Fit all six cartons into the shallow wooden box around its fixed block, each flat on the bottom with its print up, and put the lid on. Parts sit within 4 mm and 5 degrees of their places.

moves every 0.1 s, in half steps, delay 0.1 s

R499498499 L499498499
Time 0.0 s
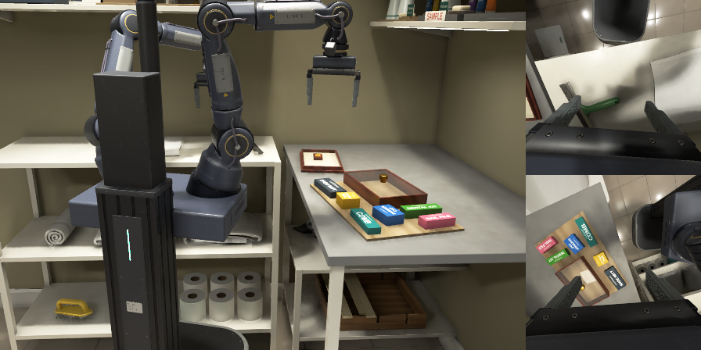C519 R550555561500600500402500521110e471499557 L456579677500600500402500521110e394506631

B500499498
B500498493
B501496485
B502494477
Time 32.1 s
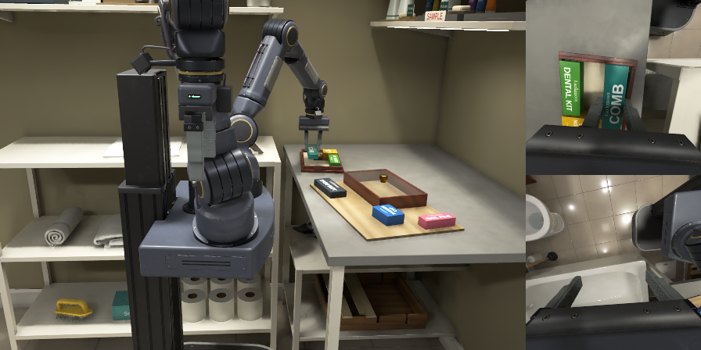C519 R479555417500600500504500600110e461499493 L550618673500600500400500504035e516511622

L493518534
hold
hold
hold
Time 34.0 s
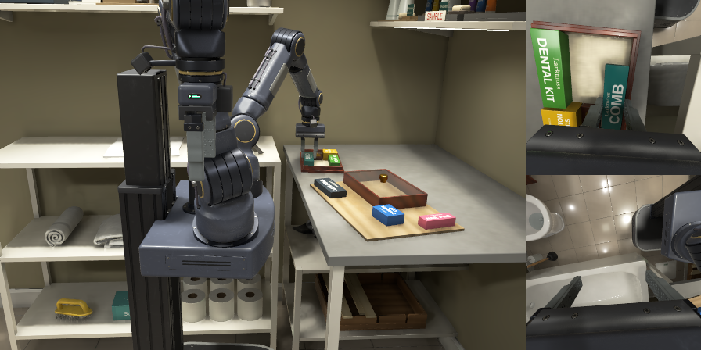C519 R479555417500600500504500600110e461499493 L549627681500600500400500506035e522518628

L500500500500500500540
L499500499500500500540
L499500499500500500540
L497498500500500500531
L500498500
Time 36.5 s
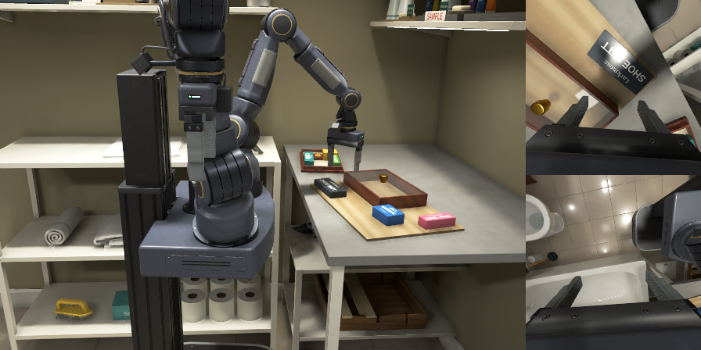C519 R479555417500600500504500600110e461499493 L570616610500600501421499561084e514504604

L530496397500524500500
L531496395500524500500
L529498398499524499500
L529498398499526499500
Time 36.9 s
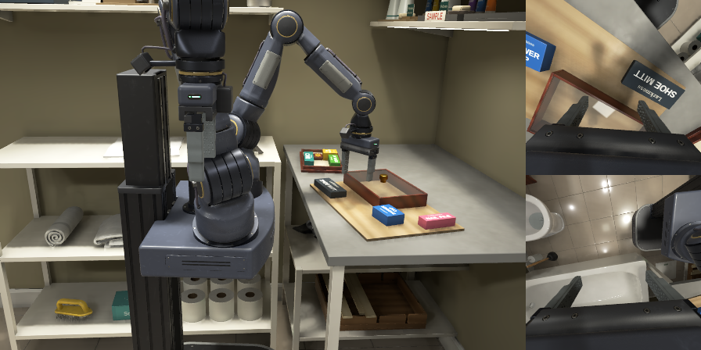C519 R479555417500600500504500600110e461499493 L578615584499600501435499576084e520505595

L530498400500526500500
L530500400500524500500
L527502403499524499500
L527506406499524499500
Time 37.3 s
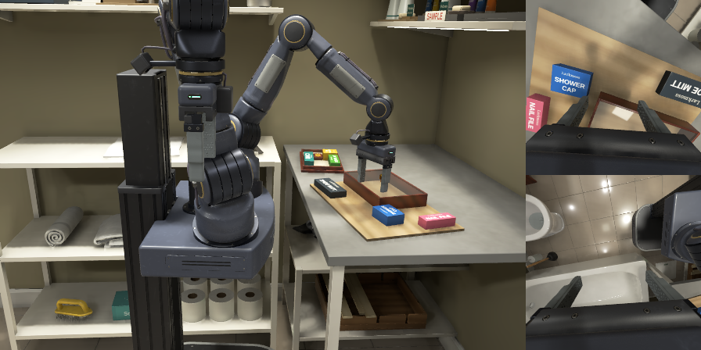C519 R479555417500600500504500600110e461499493 L583615564500600501450499586084e527509584

L524510418499520499500
L516514441499514499500
L509512467499508499500
L502504489
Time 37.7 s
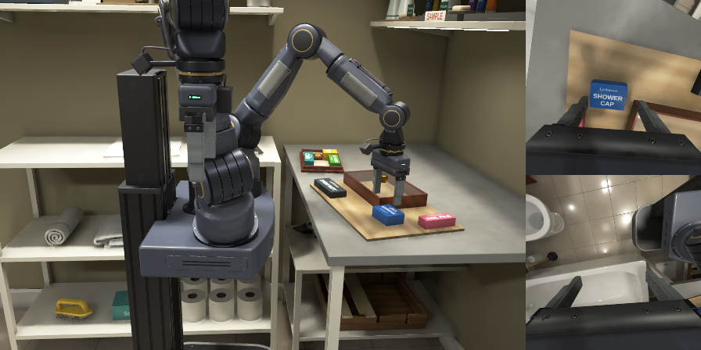C519 R479555417500600500504500600110e461499493 L589617545500600500464500593084e533514574

hold
L499498501500500500500
hold
hold
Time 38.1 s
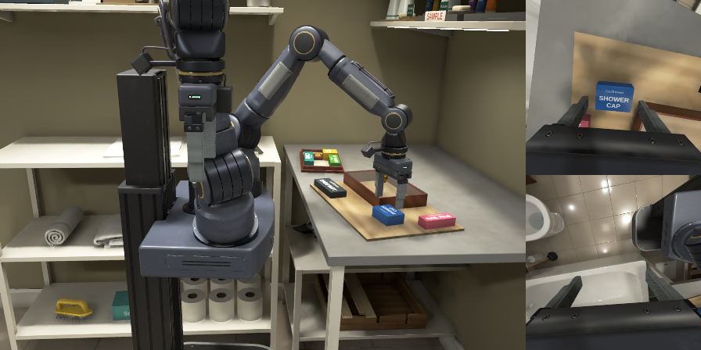C519 R479555417500600500504500600110e461499493 L590618542500600500466500594084e534515573

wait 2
L497498506
hold
L499500504
hold
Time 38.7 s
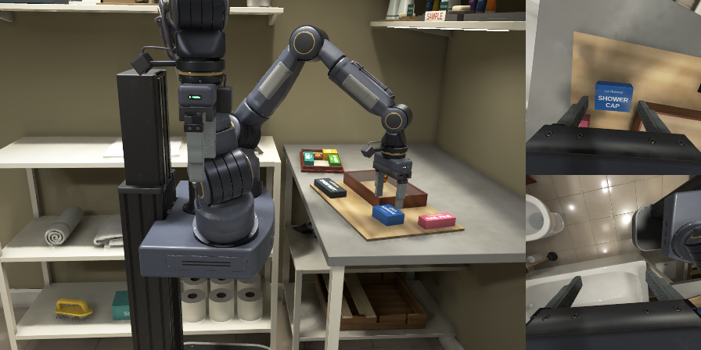C519 R479555417500600500504500600110e461499493 L590618542500600500466500594084e533515573

hold
L497510500
L497522500499502501500
L499530501
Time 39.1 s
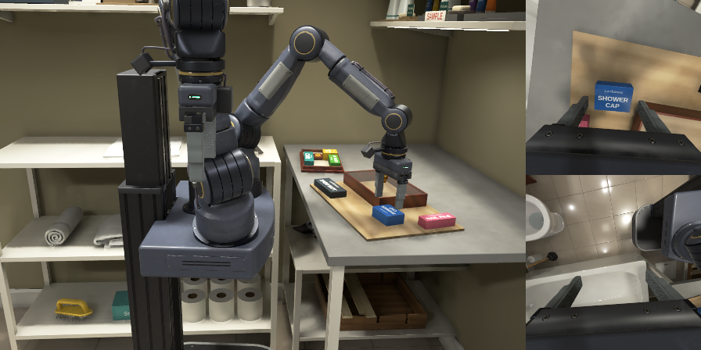C519 R479555417500600500504500600110e461499493 L590619542500600500466500594084e534515573

L499532501
L497526500
L497520503
hold
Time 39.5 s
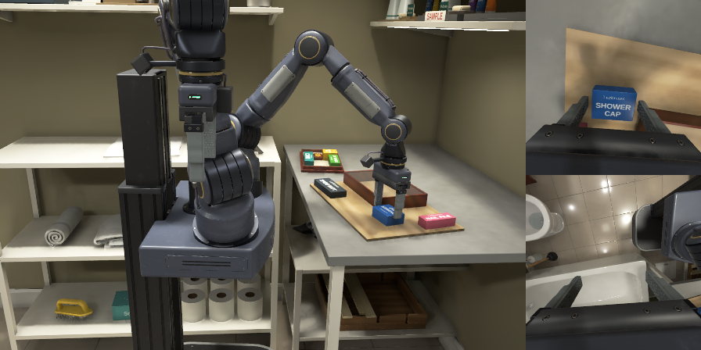C519 R479555417500600500504500600110e461499493 L590626542499600500467500594084e537518572

hold
hold
L497498500499500499487
hold
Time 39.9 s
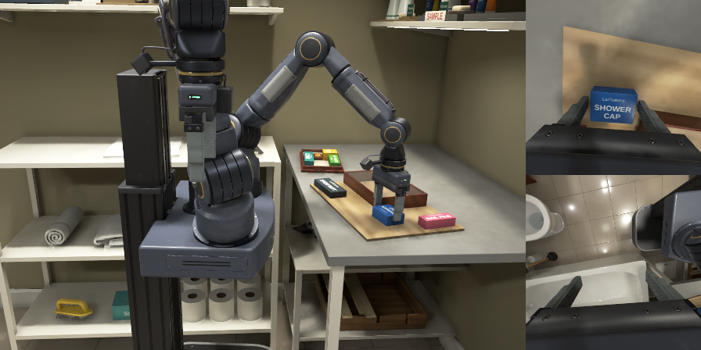C519 R479555417500600500504500600110e461499493 L590627542499600500467500594084e537519572

L499500501
hold
hold
hold
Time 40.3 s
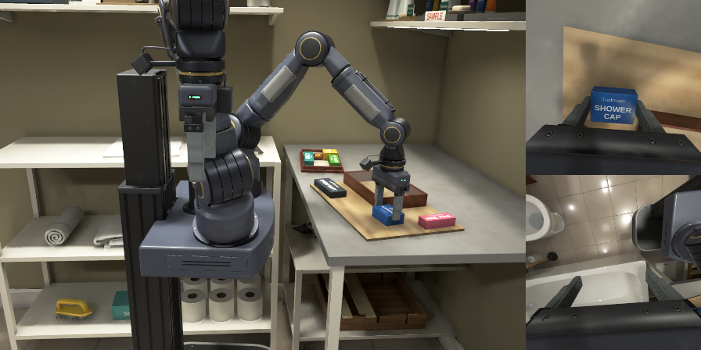C519 R479555417500600500504500600110e461499493 L590628542500600499467501594074e537518572

L499486501
L499464501
L496444513
L491428533500502500500
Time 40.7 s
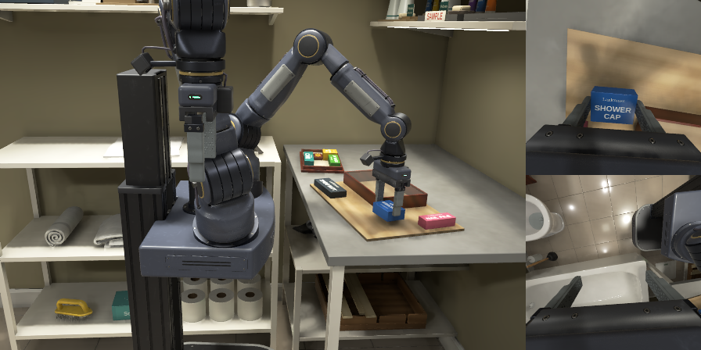C519 R479555417500600500504500600110e461499493 L590623542500600499467501594073e536517573

L484436559500506500500
L478462583500508500500
L474486596501508501500
L474496601501508501500
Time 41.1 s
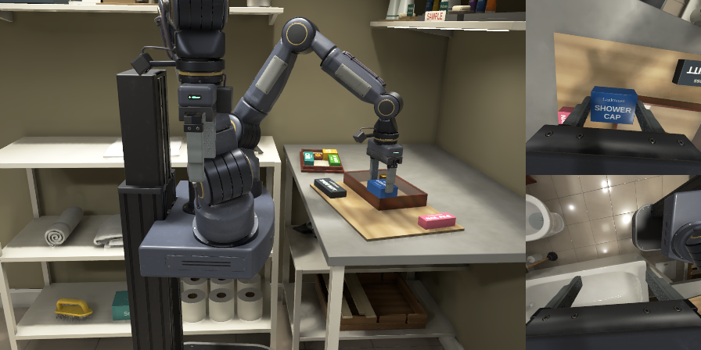C519 R479555417500600500504500600110e461499493 L586612557500600499471501596073e528510583

L474500601500508500500
L474502601500508500500
L473502603500510500500
L474500601500510500500
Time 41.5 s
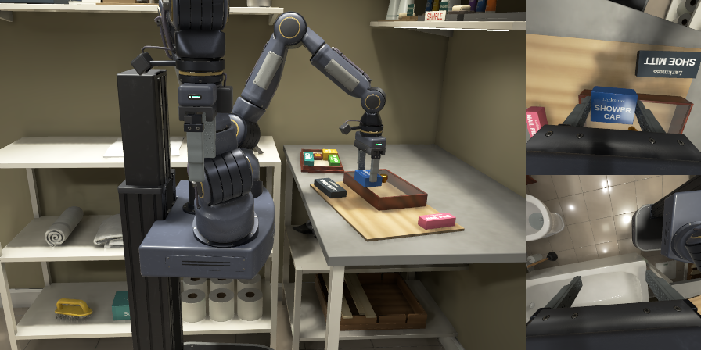C519 R479555417500600500504500600110e461499493 L582612576500600499477501597073e522507596

L476500600501508501500
L474502601501508501500
L474502599500508500500
L476500603501508499500
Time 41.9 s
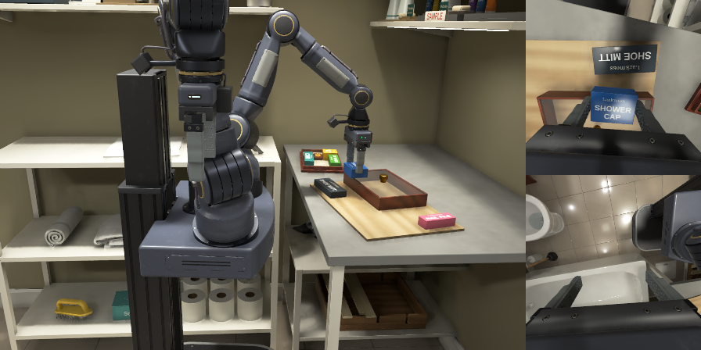C519 R479555417500600500504500600110e461499493 L576613601499600499484501599073e516506606

L474500601501508499500
L474502599500508500500
L474502601501510501500
L476502603501510501500
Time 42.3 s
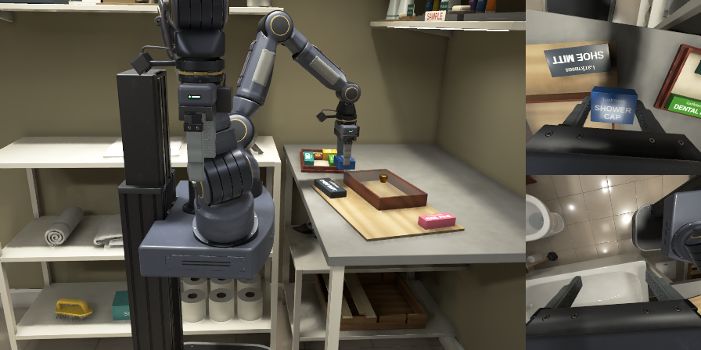C519 R479555417500600500504500600110e461499493 L571613621500600499490501599073e511506613

L474500601500508500500
L474502601500508500500
L474502601501508499500
L476504600501508499500
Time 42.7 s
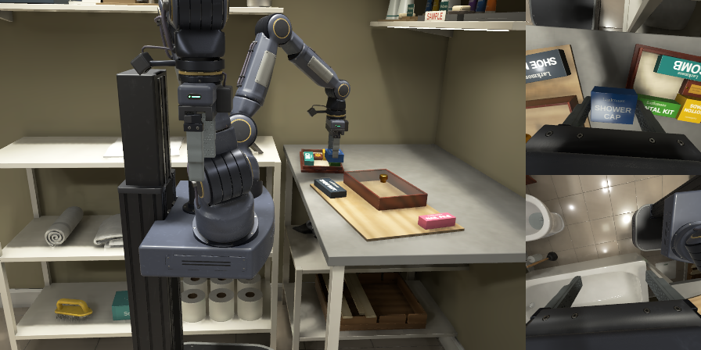C519 R479555417500600500504500600110e461499493 L566614646499600499497501600073e510507619

L475504597501510501500
L477506593501510501500
L480508580
L484508559500504500500
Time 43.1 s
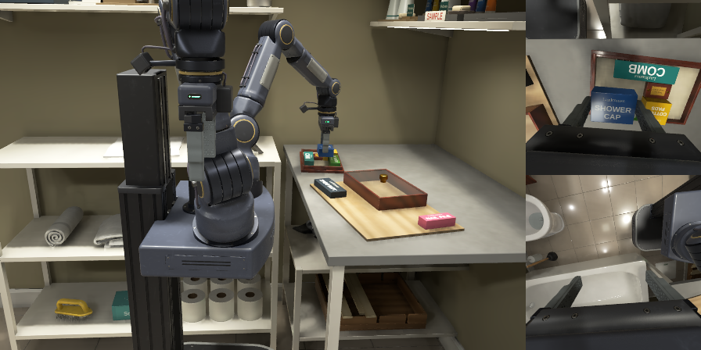C519 R479555417500600500504500600110e461499493 L561615667499600500504500600073e512511625

L490504537500504500500
L496500516
hold
hold
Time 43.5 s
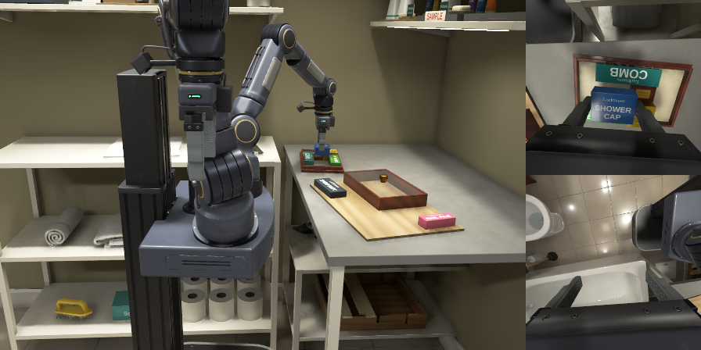C519 R479555417500600500504500600110e461499493 L559616674499600499506501600073e514514628

hold
hold
L498500496
L500500494
hold
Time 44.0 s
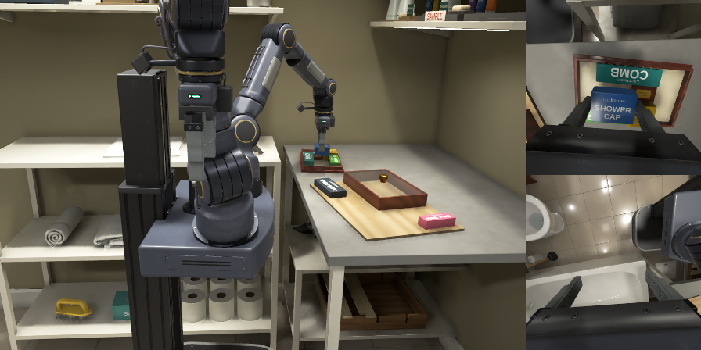C519 R479555417500600500504500600110e461499493 L559616673499600500506500600073e514514628

hold
L499498499
hold
L499510499
L497524500501500499500
L497534500
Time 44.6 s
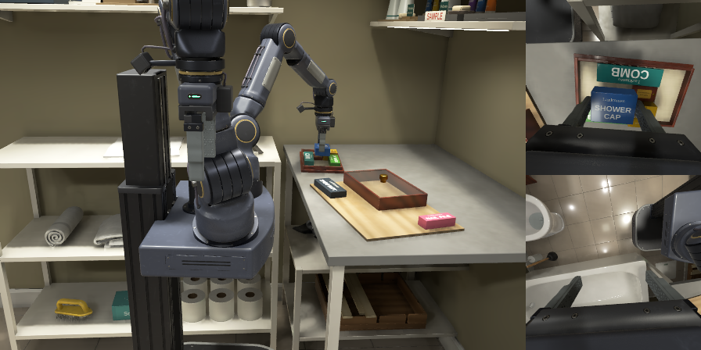C519 R479555417500600500504500600110e461499493 L559617673499600500506500600073e514514628

L499536499
L499532499e521512503
L500522500
L500510500
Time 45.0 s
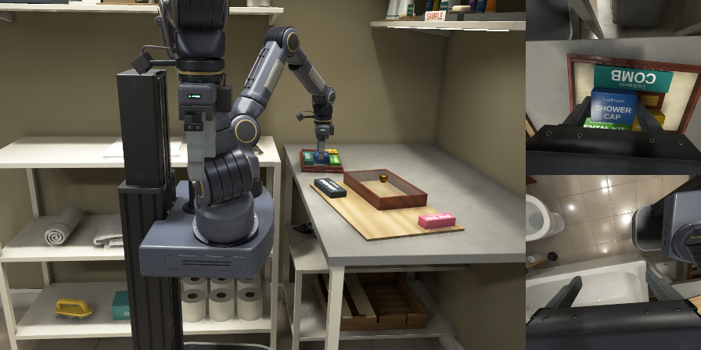C519 R479555417500600500504500600110e461499493 L559625673500600500506500600073e518516630

hold
hold
L499498499500500500507
hold
hold
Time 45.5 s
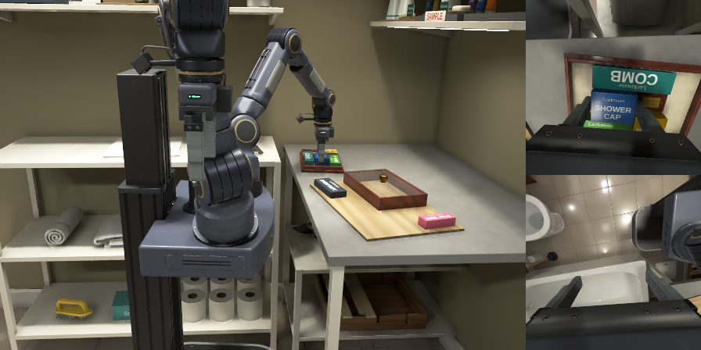C519 R479555417500600500504500600110e461499493 L559626673500600500506500600073e519517630

hold
L499496499
L499478499
L500458497
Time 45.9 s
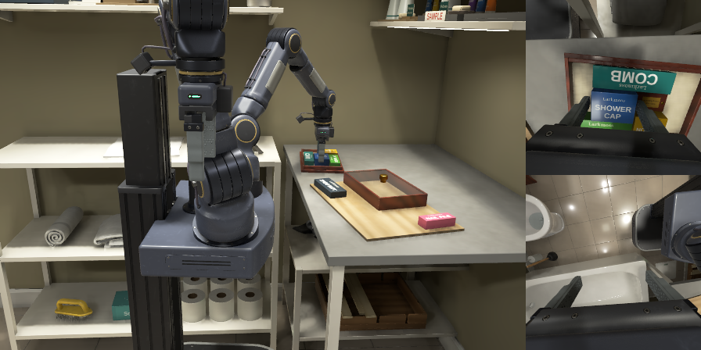C519 R479555417500600500504500600110e461499493 L559626673499600500506500600080e519517630

L510446471500498500500
L523444442500496500500
L532458418500494500500
L537476407500494500500
